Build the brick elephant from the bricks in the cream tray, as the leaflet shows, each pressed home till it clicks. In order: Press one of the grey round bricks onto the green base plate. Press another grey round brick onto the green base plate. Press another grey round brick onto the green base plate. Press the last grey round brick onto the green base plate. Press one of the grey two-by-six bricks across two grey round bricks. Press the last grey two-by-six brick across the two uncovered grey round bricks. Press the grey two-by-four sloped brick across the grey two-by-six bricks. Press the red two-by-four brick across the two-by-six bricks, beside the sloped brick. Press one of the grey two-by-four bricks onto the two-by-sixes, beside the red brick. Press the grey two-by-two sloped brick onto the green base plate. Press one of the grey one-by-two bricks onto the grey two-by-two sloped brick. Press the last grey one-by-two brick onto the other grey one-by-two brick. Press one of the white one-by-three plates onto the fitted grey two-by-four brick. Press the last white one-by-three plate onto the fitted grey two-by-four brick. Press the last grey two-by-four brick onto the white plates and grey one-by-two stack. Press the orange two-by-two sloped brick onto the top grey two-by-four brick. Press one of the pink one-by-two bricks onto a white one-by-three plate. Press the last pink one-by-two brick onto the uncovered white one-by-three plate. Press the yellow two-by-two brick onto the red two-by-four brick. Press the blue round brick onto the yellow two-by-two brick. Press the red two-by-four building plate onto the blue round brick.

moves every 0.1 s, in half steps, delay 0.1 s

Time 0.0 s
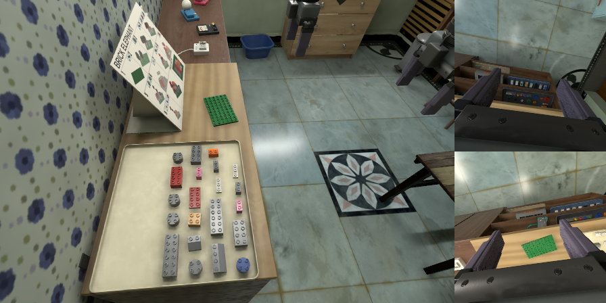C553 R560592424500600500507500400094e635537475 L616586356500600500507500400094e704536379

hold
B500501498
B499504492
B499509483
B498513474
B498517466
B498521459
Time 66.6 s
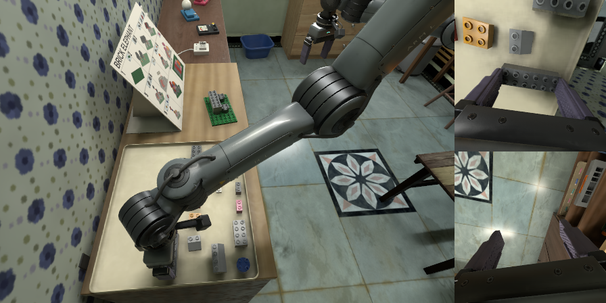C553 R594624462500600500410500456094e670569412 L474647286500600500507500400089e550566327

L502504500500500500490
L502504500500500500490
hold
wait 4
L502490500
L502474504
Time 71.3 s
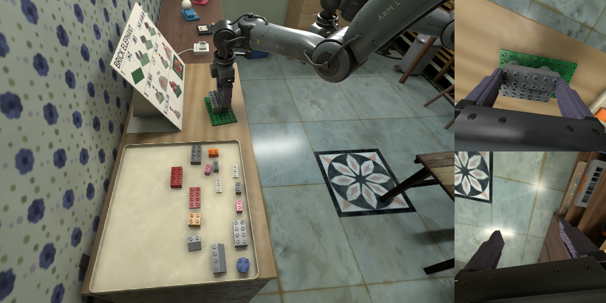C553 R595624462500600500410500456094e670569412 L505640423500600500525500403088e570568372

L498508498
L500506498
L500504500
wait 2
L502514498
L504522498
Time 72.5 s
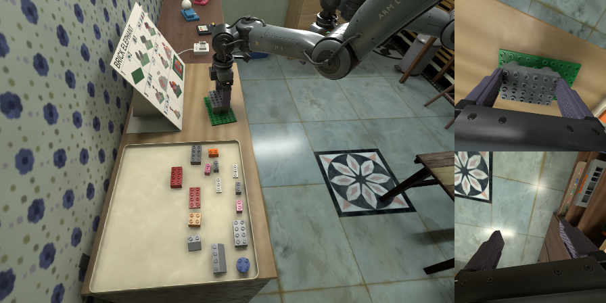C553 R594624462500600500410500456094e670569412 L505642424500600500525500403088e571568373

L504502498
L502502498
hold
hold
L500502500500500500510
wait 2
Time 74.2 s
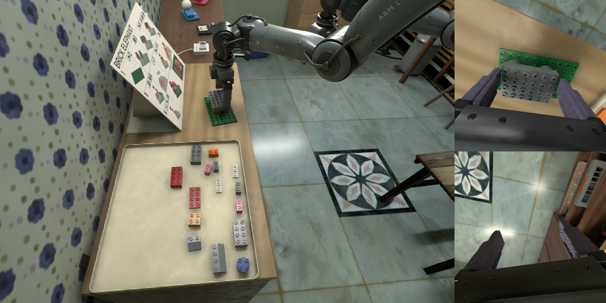C553 R595624462500600500410500456094e670569412 L505640423500600500525500403094e570568371

L498492442500502500500
L500492410
L500496386500504500500
L497500378
L497504374500504500500
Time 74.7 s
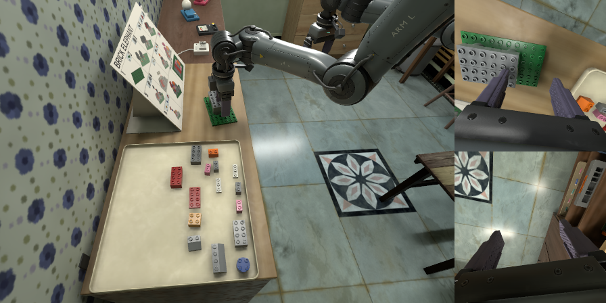C553 R594624462500600500410500456094e670569412 L505638401500600500523500403070e574573357

L499506374500504500500
L501506372500504500500
L499506374500504500500
L497508374498504500500
L499508374
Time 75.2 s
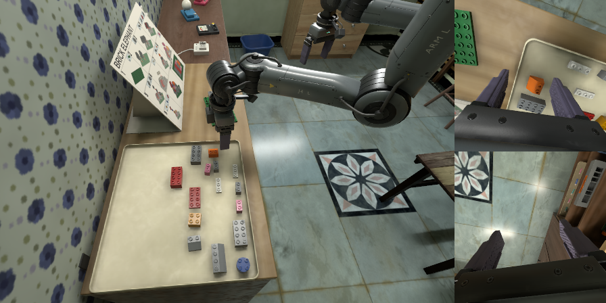C553 R595624462500600500410500456094e670569412 L504639366500600501519501402070e586576343

L499506374500502500500
L499506372500504500500
L497506374498504500500
L497508372498504500500
L497508372
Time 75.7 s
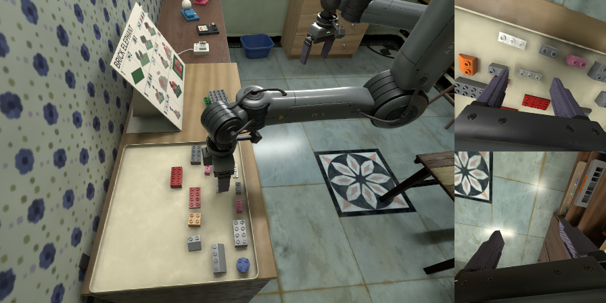C553 R594624462500600500410500456094e670569412 L504641331500600500516500401070e591576342

L499506374500502500500
L499506374498504500500
L499506374498504500500
L500506384
L499504400500502500500
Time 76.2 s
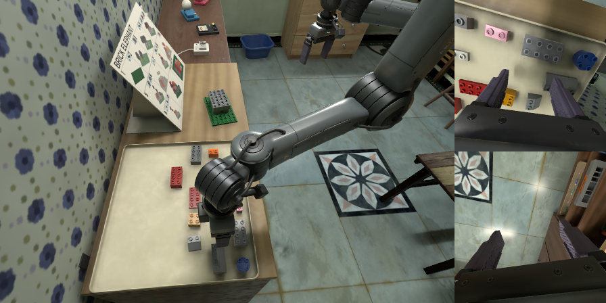C553 R594624462500600500410500456094e670569412 L504643296500600500513500401070e582576340

L497502434
L498500466498502500500
L501502488
hold
L500500500
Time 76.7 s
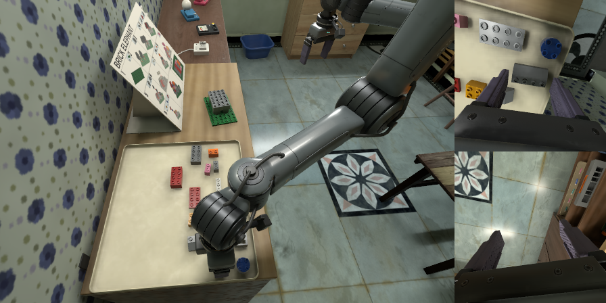C553 R594624462500600500410500456094e670569412 L503644283500600500511500401070e576575335

hold
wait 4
L500508500
L498516500
L498524502
L498528500
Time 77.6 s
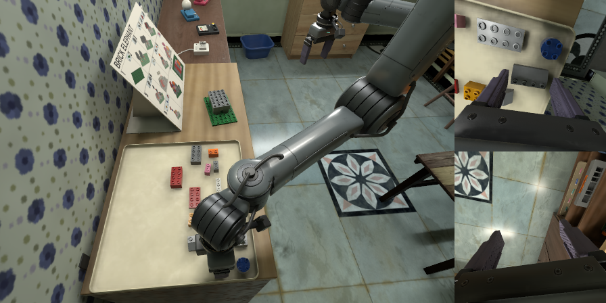C553 R594624462500600500410500456094e670569412 L503646284500600500511500401070e575575335

L500522500
L500512500
hold
hold
hold
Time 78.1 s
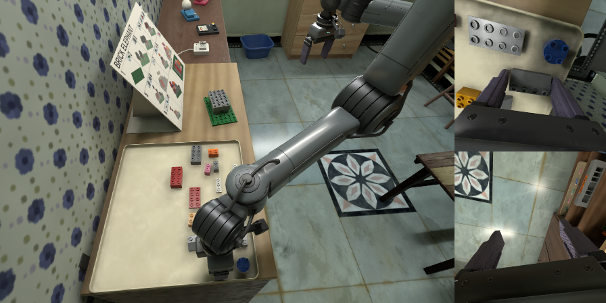C553 R594624462500600500410500456094e670569412 L503650284500600500511500401070e574575335

L500500500500500500460
L500500500500500500460
L500500500500500500460
hold
L500500500500500500460
L500500500500500500490
L500500500500500500490
L500500500500500500490
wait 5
L500484500
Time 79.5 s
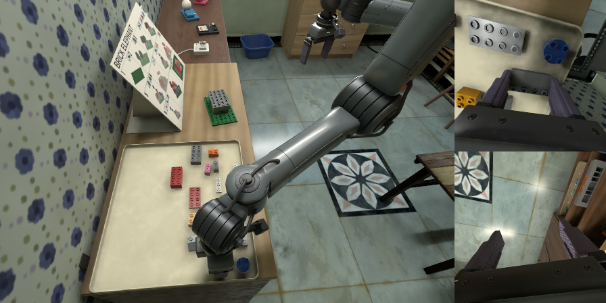C553 R594624462500600500410500456094e670569412 L503650284500600500511500401062e574575335

L500468504500498500500
L500462522500492500500
L499464548500484500500
L498474582500474500500
L498488610502464500500
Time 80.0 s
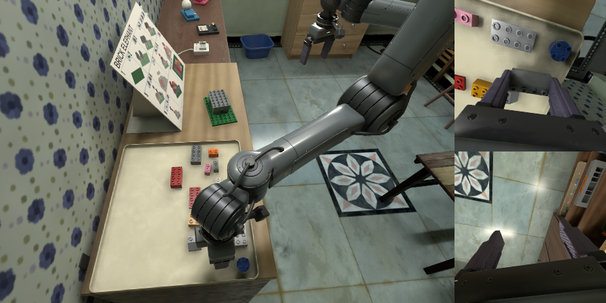C553 R594624461500600500410500456094e670569412 L503643289500600500518500402062e578575337

L497494625502458500500
L497494627500458500500
L495494627500458500500
L495494629502456500500
L495494629502456500500e488500503
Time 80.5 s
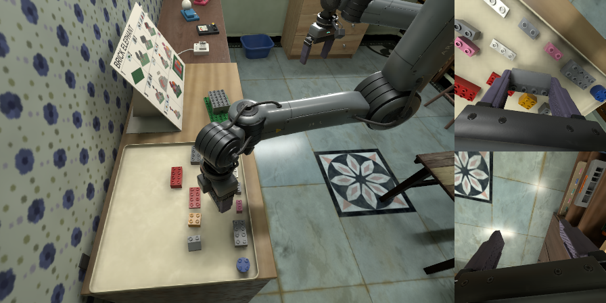C553 R595624462500600500410500456094e670569412 L502640322500600499553500415062e587576341

L497494629502458500500e476498504
L495492629502458500500e471498508
L497494629500458498500e465496515
L497494629500458498500e462494527
L495492629502456500500e464494535
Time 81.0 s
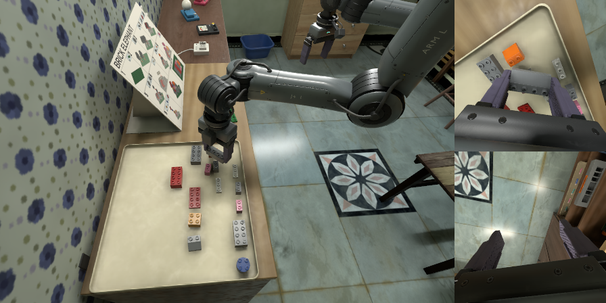C553 R595624462500600500410500456094e670569412 L501638361500600499585500447062e578575344

L495492629502456500500e467494544
L497494627500456500500e468488556
L495494629500456500500e471482572
L495496631502458502500e476476588
L497498631502458502500e481468604
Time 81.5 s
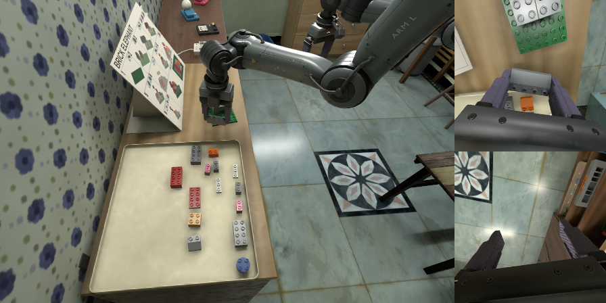C553 R594624462500600500410500456094e670569412 L500637392500600499598499482062e571572357

L499500628500456500500e482454612
L496502617500460500500
L495504601500466500500
L499506568500478500500
L501504536500488502500
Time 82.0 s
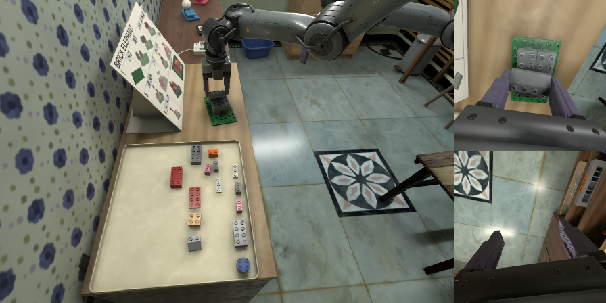C553 R594624462500600500410500456094e670569412 L499637425501600500598500520062e565560385

L501502512
L500500502
hold
hold
hold
hold
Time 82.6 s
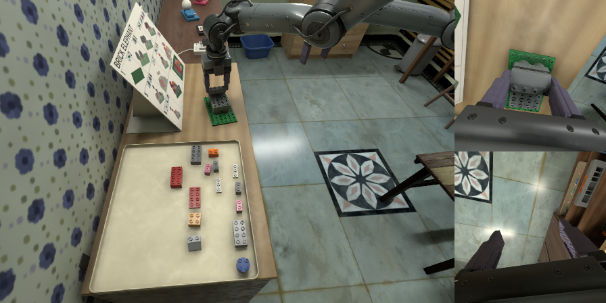C553 R594624462500600500410500456094e670569412 L499638430500600500597500525062e565557388

L500500500
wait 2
L500504500
L500506500502498500500
L500508500
L500508500500500500500
L500506502
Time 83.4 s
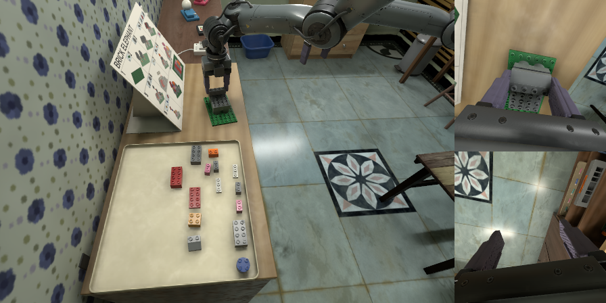C553 R594624462500600500410500456094e670569412 L499639430500600500597500526062e565557388

L500506500
hold
hold
L504514498
L504522498
L506526496
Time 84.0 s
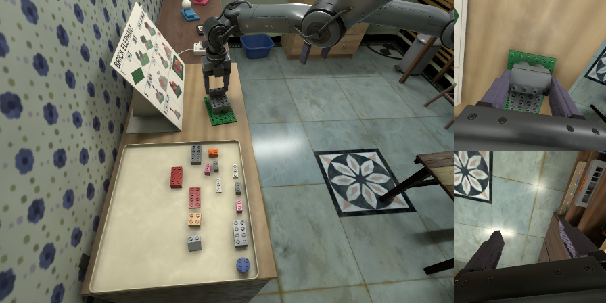C553 R594624462500600500410500456094e670569412 L499640430500600500597500526062e565557389

L506524496
L504516496
L504508498
L504504498
L504502498
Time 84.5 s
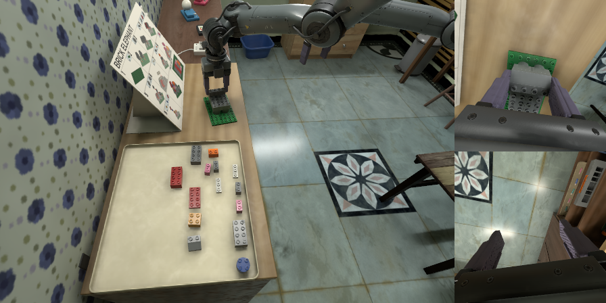C553 R594624462500600500410500456094e670569412 L499640430500600500597500526062e564557389

hold
hold
L500502500
hold
L500502500500500500515
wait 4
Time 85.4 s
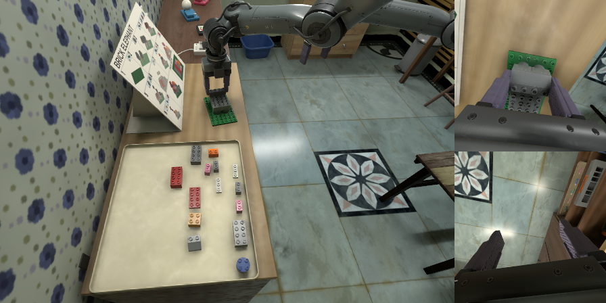C553 R594624462500600500410500456094e670569412 L499640430500600500597500526062e565557389

hold
hold
hold
L500486500
L500472496500502500500
L495468480500510500500
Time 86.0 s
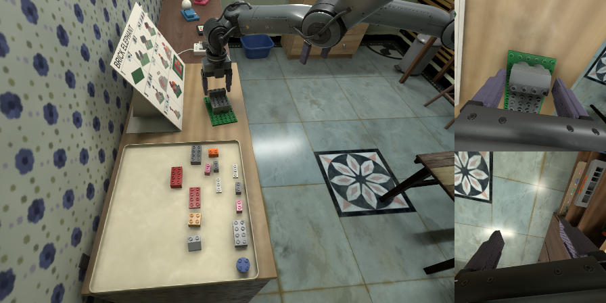C553 R595624462500600500410500456094e670569412 L499638430500600500597500526077e565557388

L487472461498520500500
L477482431498538500500
L469494408500552500500e490544417
L466506390500560498500
L466512386500562498500
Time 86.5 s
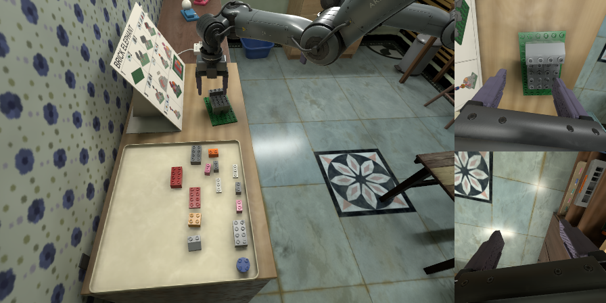C553 R594624462500600500410500456094e670569412 L494633416499600500600501499077e563564376

L464514388500562500500
L466516388500562500500
L466516386500564500500
L464516386500564500500
L464518386500562500500
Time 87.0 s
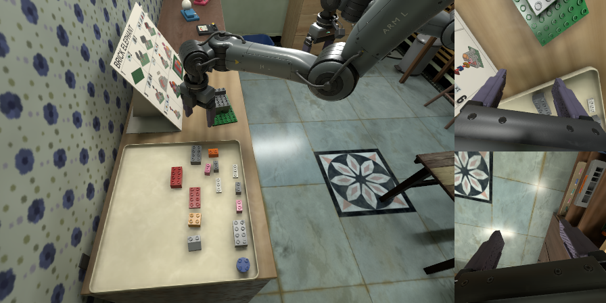C553 R595624462500600500410500456094e670569412 L485637385500600500581500442077e565571356

L464518388500562500500
L466516388500562500500
L466516388500562502500
L469516398500558502500
L472512414500548500500
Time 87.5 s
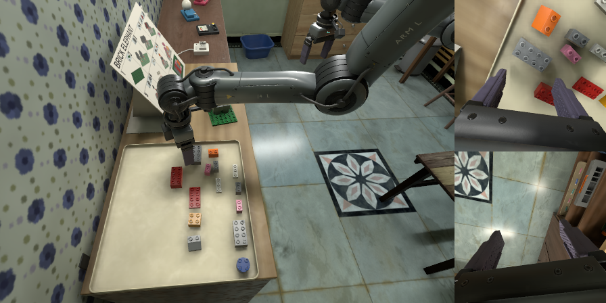C553 R594624462500600500410500456094e670569412 L475642354500600500534500406077e563572347

L482508445500532500500
L490504471500516500500
L497504490500506500500
hold
hold
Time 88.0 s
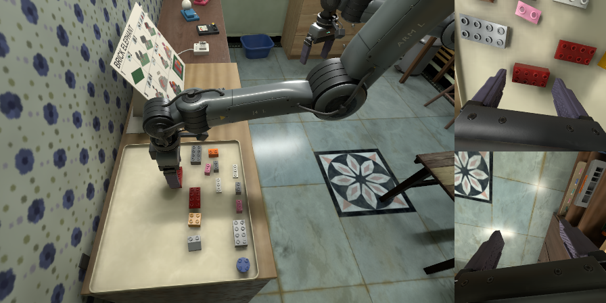C553 R595624462500600500410500456094e670569412 L471644340500600500508500400077e559571342

hold
L502506500
L500516500
L500524500
L500526500
L500522500
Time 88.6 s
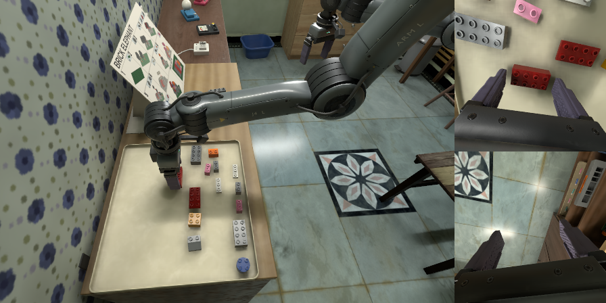C553 R594624462500600500410500456094e670569412 L471647340500600500508500400077e558571343

L500514500
hold
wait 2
L500500500500500500460
L500500500500500500460
L500500500500500500460
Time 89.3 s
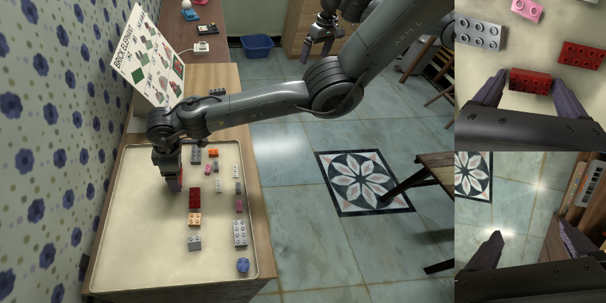C553 R594624462500600500410500456094e670569412 L471650340500600500508500400077e558570343

hold
L500500500500500500460
L500500500500500500490
L500500500500500500490
L500500500500500500490
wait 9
L500484502
L502468506500502500500
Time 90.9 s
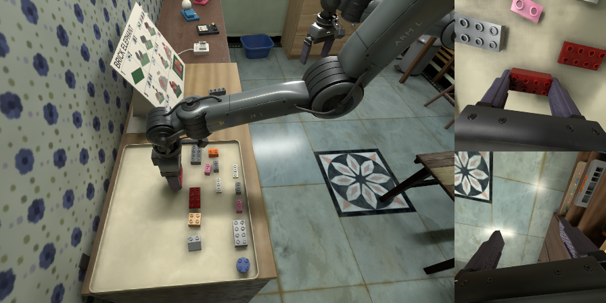C553 R594624462500600500410500456094e670569412 L471650340500600500508500400062e558570343

L507460520500510500500
L515458541500520500500
L527466572500536500500
L537478600500550500500
L542484613500554500500
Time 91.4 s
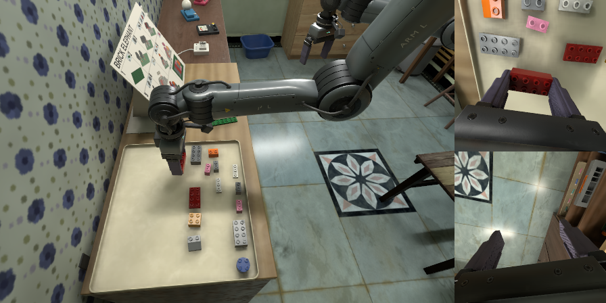C553 R594624461500600500410500456094e670569412 L474640349500600500492500400062e564572343

L544482615500556498500
L545482617500558498500
L543482617502558500500
L543482619502556500500
L545482619500558500500
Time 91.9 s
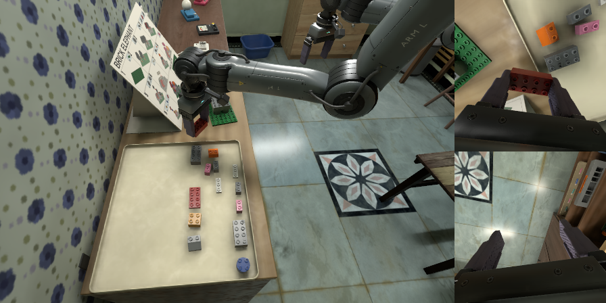C553 R594624462500600500410500456094e670569412 L486635381500600500442500419062e570574347

L543484617500558500500
L540488615502556500500
L540496607502552498500
L535502592500544498500
L522504561500530500500
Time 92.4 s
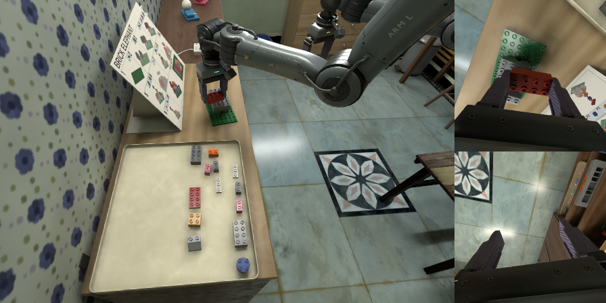C553 R594624462500600500410500456094e670569412 L498632413500600500408500460062e568572356

L510504531502516500500
L505504510
hold
L500500500
hold
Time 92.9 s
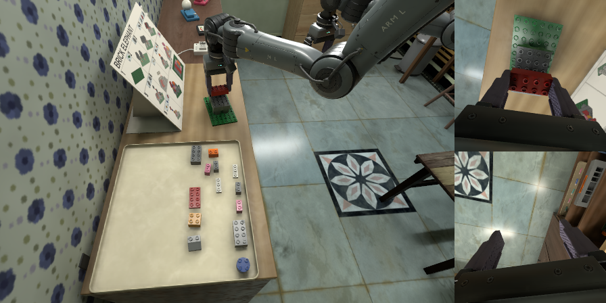C553 R594624462500600500410500456094e670569412 L501633422500600500403500474062e566571359

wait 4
L500506500
L500512500500498500500
L500518500
L500522500
L500520502
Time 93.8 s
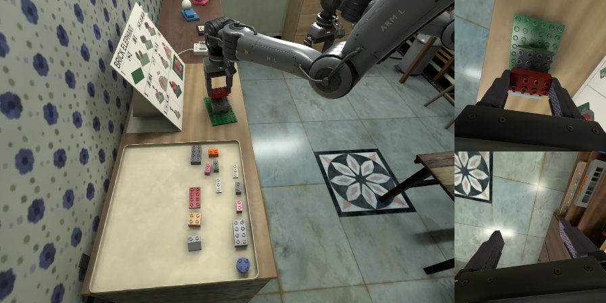C553 R594624462500600500410500456094e670569412 L501636422500600500404500473062e566571359

L498514504
L498510504
L498508502
L500506500
L500506500
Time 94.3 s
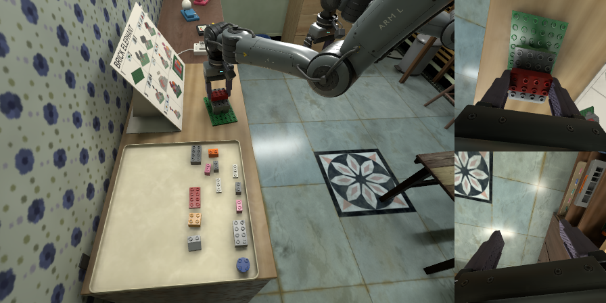C553 R594624462500600500410500456094e670569412 L501639422500600500404500473062e565570360

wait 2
L502514498
L504522496
L504526496
L504526496
L504516496
L504508498
L502506498
L502502498
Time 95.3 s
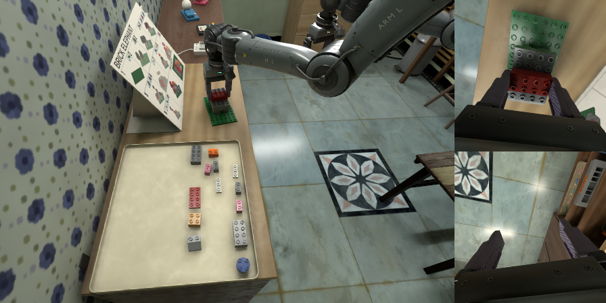C553 R594624462500600500410500456094e670569412 L501640422500600500404500473062e565570360

hold
hold
L502502498498500500512
hold
hold
hold
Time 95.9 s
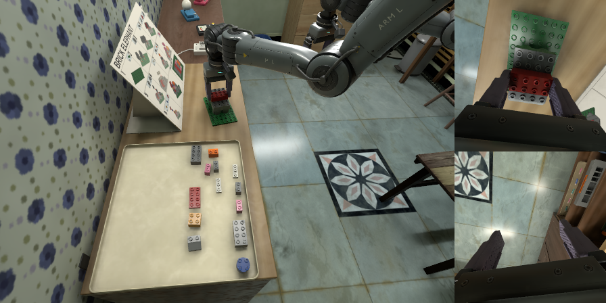C553 R594624462500600500410500456094e670569412 L501640422500600500404500473072e565570360

hold
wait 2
L500498500
L500486500
L498474494500496500500
L492468476502486500500
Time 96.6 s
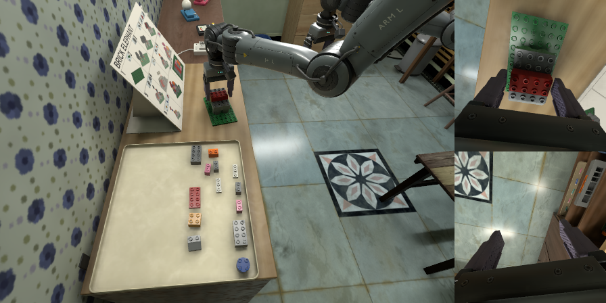C553 R594624462500600500410500456094e670569412 L501639422500600500404500473074e565570360

L487472455500472500500
L481484427500456500500
L475496410500444500500
L473510400500438500500
L471516398500438500500
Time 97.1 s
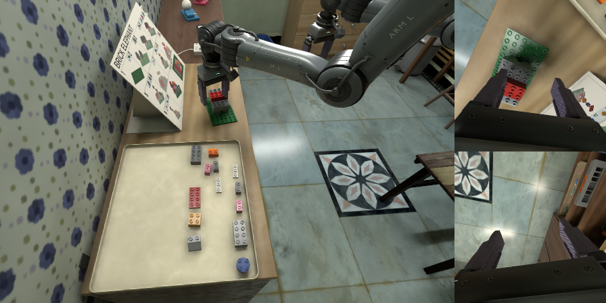C553 R594624462500600500410500456094e670569412 L497633407500600500417500444074e570573353

L473522398498438500500
L473524398498436500500
L471526398500436500500
L471526400500438500500
L475524408498444500500
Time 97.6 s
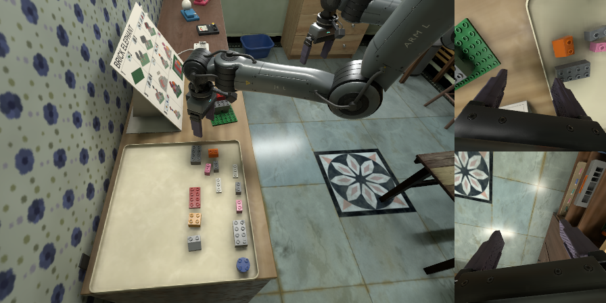C553 R595624462500600500410500456094e670569412 L489639379500600501464501407074e573574347

L478520421498452500500
L484512449500468500500
L492506474500484502500
L497502492
L500502498498498500500
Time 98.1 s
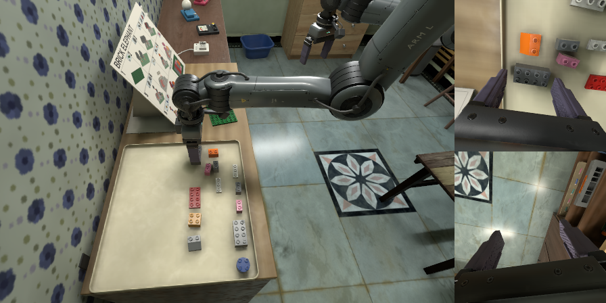C553 R594624462500600500410500456094e670569412 L484644361500600501502501400074e572574346

hold
L500498500
hold
hold
hold
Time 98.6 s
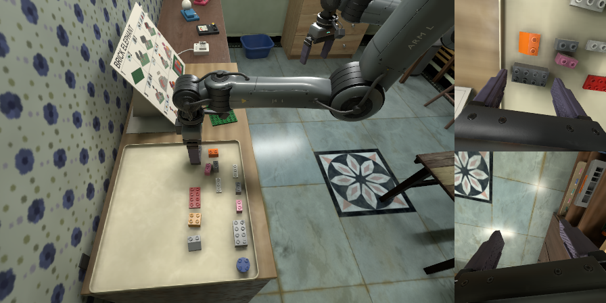C553 R594624462500600500410500456094e670569412 L484644361500600500502500400074e572574345

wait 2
L500508500
L498516500
L498524500
L498528500
L500522500
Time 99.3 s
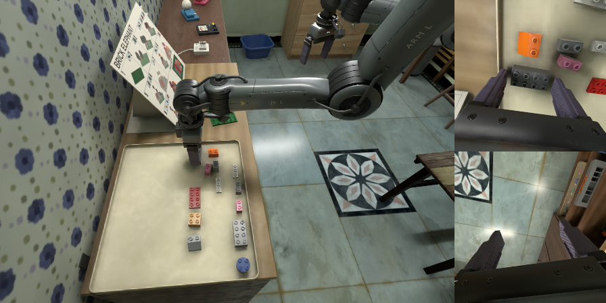C553 R594624462500600500410500456094e670569412 L484649361500600500502500400074e571574346

L500512500
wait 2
L500500500
hold
L500500500500500500460
L500500500500500500460
L500500500500500500460
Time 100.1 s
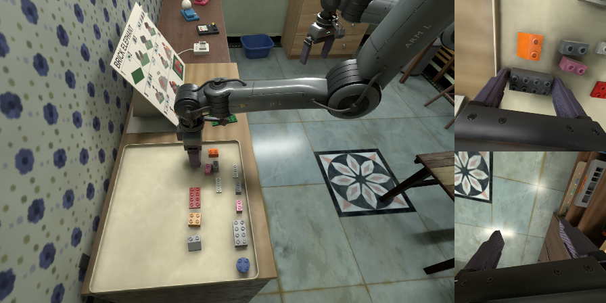C553 R594624462500600500410500456094e670569412 L484650361500600500502500400074e570574347

L500500500500500500460
L500500500500500500490
L500500500500500500490
L500500500500500500490
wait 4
L500484500
L500468504500502500500
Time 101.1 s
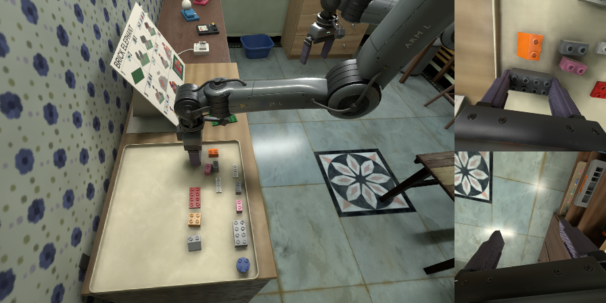C553 R594624462500600500410500456094e670569412 L484650361500600500502500400062e570574347

L507458516500512500500
L512454533500524500500
L522462557500540498500
L528472576500554498500
L532474588502562500500
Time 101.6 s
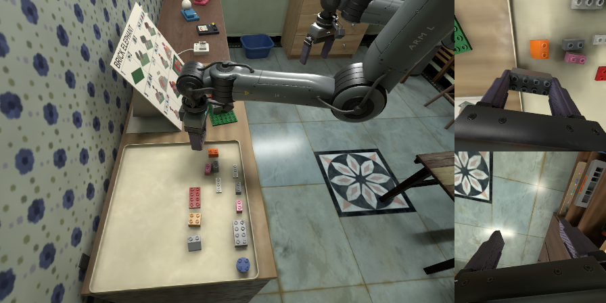C553 R594624462500600500410500456094e670569412 L487639370500600500478500402062e573574345

L535474590502564500500
L533474590500566500500
L531474592500566500500
L531484592500564500500
L533494590500564498500
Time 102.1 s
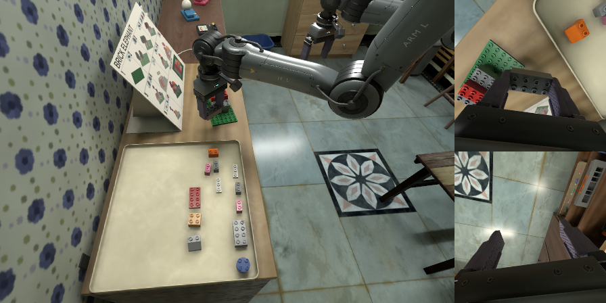C553 R594624462500600500410500456094e670569412 L496632395499600500426499433062e574574348

L532502582502560498500
L527504570502550500500
L517506547500534500500
L508504524500518500500
L503500510
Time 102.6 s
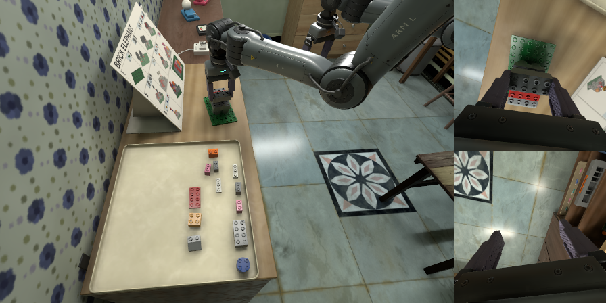C553 R595624462500600500410500456094e670569412 L503633413500600499404500473062e571573354

hold
hold
L500500500500500500500
hold
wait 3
L498506500500498500500
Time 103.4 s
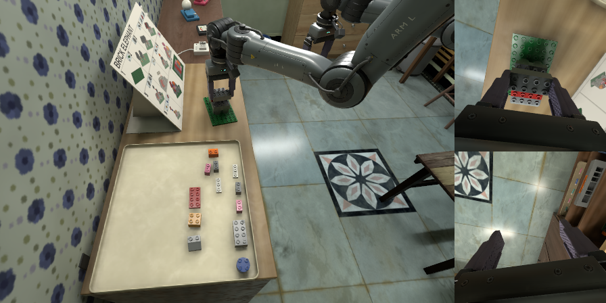C553 R594624462500600500410500456094e670569412 L503633414500600500403500474062e571573354

L498512500
L498518500
L500522500
L500520502
L498514504
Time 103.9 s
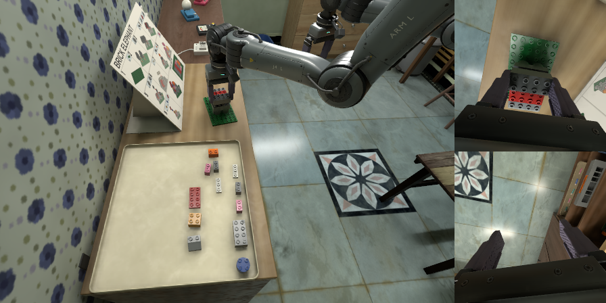C553 R594624462500600500410500456094e670569412 L503637414500600500404500473062e570573354

L498510504
L500508502
L500506500
L500506500
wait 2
L502514498
